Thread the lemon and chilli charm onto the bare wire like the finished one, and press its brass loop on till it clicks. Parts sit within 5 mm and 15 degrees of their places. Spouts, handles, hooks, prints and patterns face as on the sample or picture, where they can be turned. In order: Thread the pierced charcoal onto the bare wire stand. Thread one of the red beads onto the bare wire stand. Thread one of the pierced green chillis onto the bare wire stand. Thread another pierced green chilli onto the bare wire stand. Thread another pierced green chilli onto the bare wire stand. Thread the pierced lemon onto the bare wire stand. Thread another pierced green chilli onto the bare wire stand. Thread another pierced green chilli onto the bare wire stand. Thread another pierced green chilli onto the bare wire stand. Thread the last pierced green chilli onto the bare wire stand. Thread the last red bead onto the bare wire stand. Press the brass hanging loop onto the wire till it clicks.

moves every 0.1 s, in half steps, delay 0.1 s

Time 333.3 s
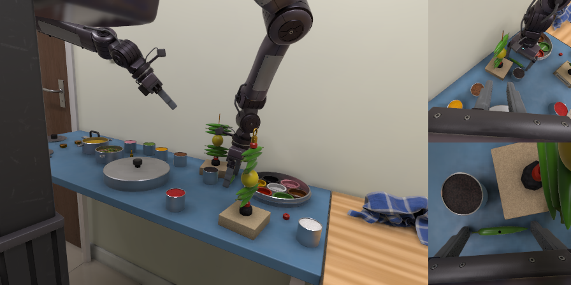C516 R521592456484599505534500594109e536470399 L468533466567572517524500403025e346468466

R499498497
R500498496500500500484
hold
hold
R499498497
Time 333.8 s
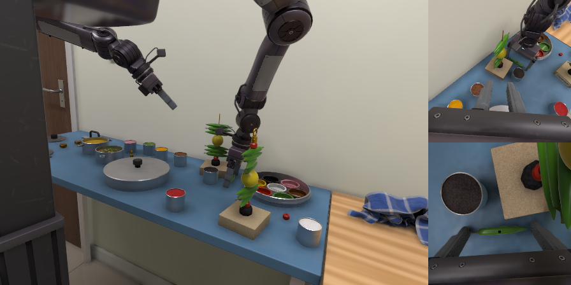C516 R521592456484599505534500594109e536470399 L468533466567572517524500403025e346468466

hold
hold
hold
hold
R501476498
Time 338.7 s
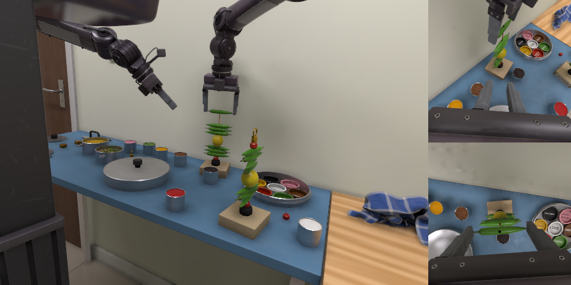C516 R508536476504599517597500478094e541447404 L468533466567572517524500403025e346468466

hold
hold
hold
R499518497
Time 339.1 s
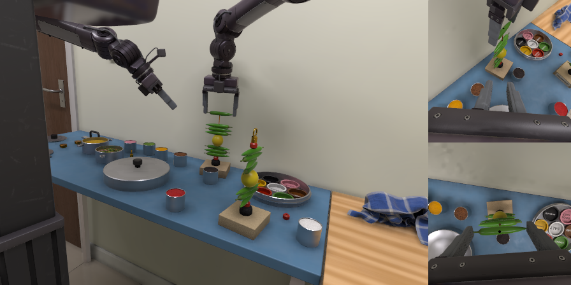C516 R508538476504599517597500478094e541448404 L468533466567572517524501403025e346468466

R499534497
R500536496
R502528496
R502516496
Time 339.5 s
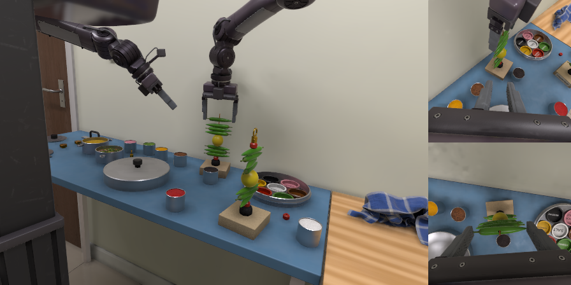C516 R508544476504599517597500478094e540451404 L468533466567572517524500403025e346468466

hold
hold
R499498497500500500512
hold
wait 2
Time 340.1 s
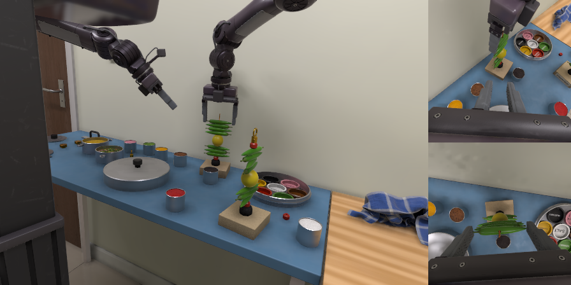C516 R508545476504599516597500478094e540452404 L468533466567572517524500403025e346468466

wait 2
R500496496
R500476488
R500454479e517474489
R513434468502498501500e528462479
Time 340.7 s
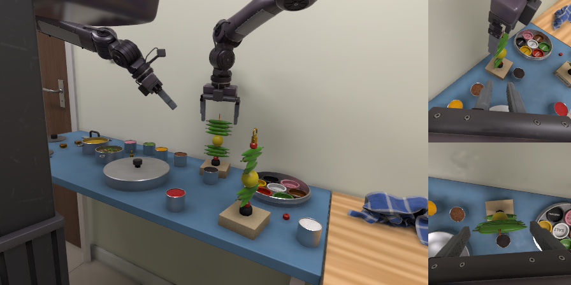C516 R508545475504599516597500478106e541451403 L468533466567572517524500403025e346468466

R528426458500496500500
R554438452500492500500
R577460451503488499500
R588476455504486500500
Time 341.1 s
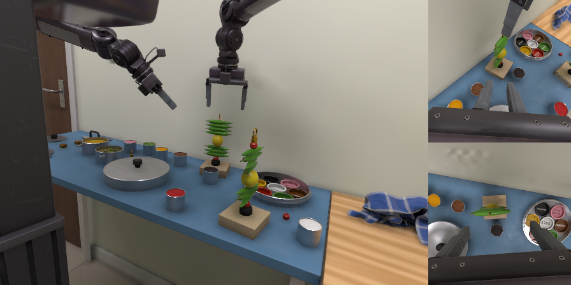C516 R514529467504598517598500481106e549443394 L468533466567572517524500403025e346468466

R590486456503484499500
R586492447503484499500e530486421
R577492438503482499500e527484412
R561492422504482500500e522490402
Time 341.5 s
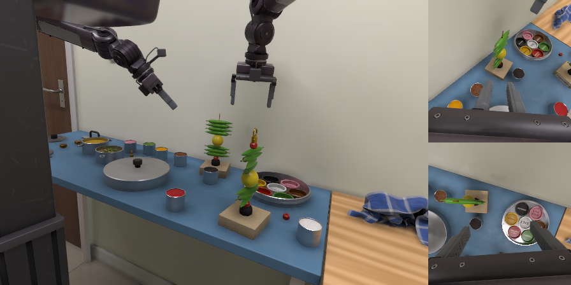C516 R534526457502598520600500493106e558440376 L469533466567572517524501403025e346468466

R547492410504482500500
R537492404504480500500
R529494402502480501500
R525494400502480501500
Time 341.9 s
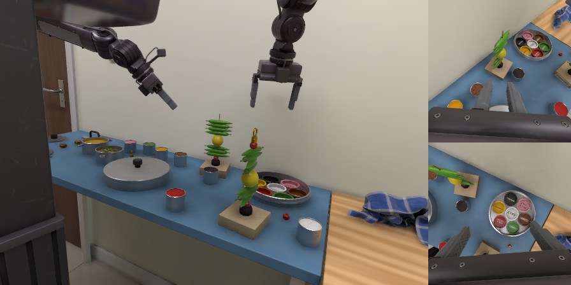C516 R545524438498597524600500508106e561438352 L469533466567572517524501403025e346468466

R522494401504478500500
R522498402504478500500
R522506402504480502500
R519532415504480502500
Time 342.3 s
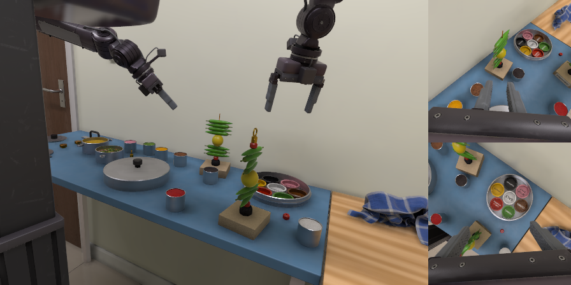C516 R550523419494596526598500522106e556438326 L469533466567572517524501403025e346468466

R514560432504480502500
R509582459502480501500
R501596485503480499500
R496600498504482500500
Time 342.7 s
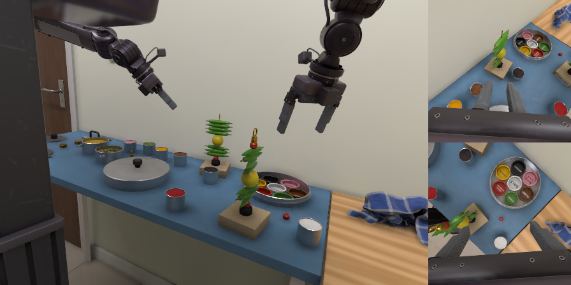C516 R555532402489596527593500537106e551439316 L469533465567572517524501403025e346468467

R496600498504484502500
R496598498504484502500e524522556
R496596498504486500500e520530559
R498586499503488499500e514536553
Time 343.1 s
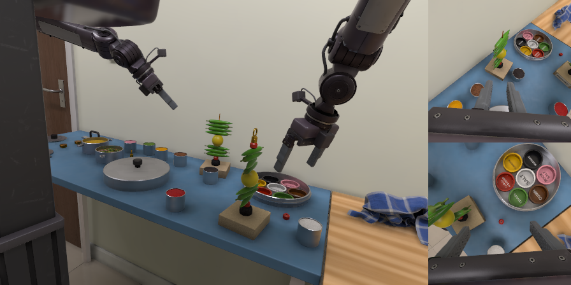C516 R554558401483595527586501551106e556444326 L469533466567572517524501403025e346468467

R495576497502490501500e510534549
R497554501503494499500
R496536498500496500500
R496518498
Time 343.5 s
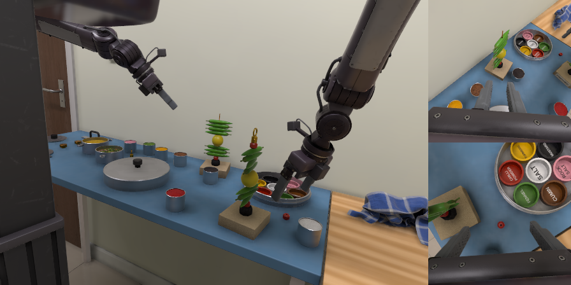C516 R554575401480594528582500558106e558450335 L469533466567572517524501403025e346468466

R497504501
hold
hold
hold
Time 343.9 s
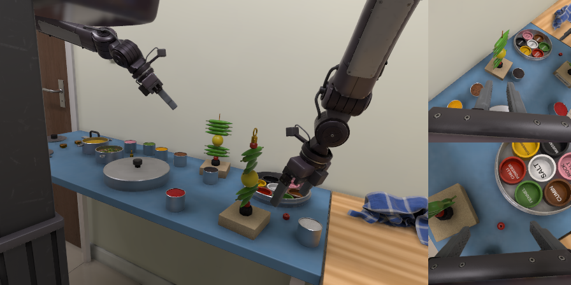C516 R554578401480594527581500558106e558452337 L469533466567572517524501403025e346468466

hold
hold
R497498501
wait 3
R498498499501500498460
R498498499501500498460
R496498498500500500460
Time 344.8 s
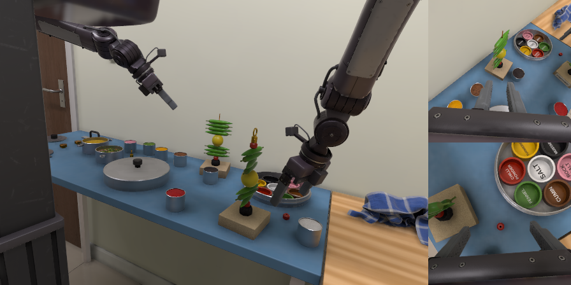C516 R554578402480594528581500558106e558452337 L469533466567572517524501403025e346468466

hold
hold
R498498499500500500460
R498498499500500500460
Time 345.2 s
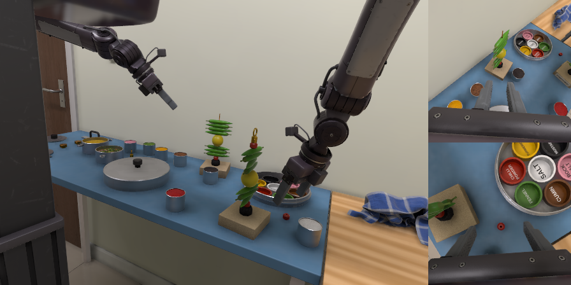C516 R554578401480594528581500558076e558452337 L469533466567572517524501403025e346468466

R498500499500500500460
R498500499500500500462
R498498499
hold
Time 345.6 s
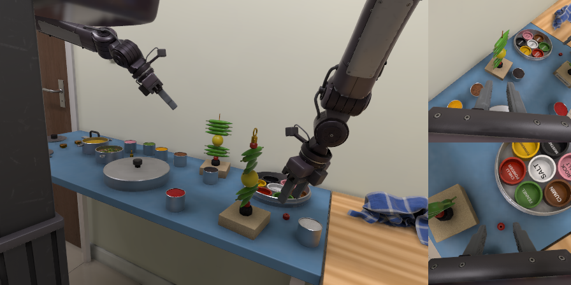C516 R554578401480594528581500558039e558452337 L469533466567572517524501403025e346468466

hold
R498508499
R498526499
R498542499
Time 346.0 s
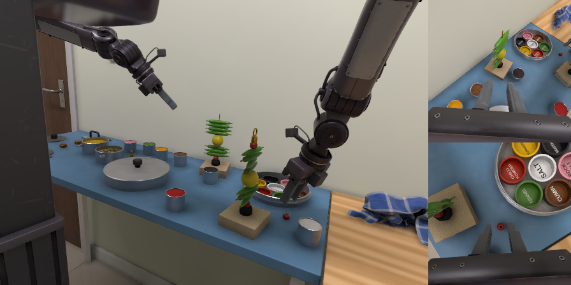C516 R554579401480594528581500558028e558452338 L469533466567572517524501403025e346468466

R497548501
R498544499
R498534499
R498520499
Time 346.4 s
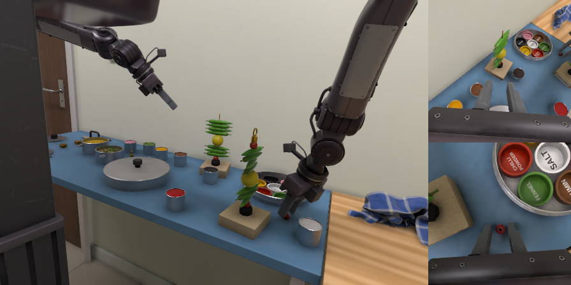C516 R554590401480594527581500558028e557459343 L469533466567572517524501403025e346468466

R498506499
hold
hold
R498498499500500500486
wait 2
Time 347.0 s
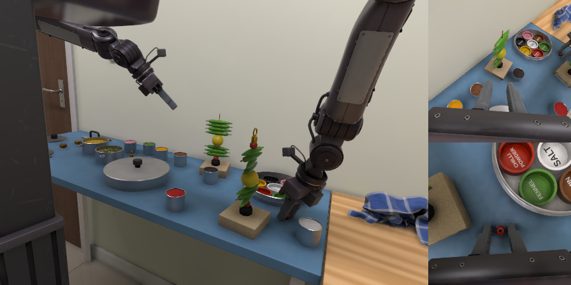C516 R554591401480594528581500558028e557461344 L469533466567572517524501403025e346468466

hold
hold
hold
R498498499501500498497
R498498499501500498497
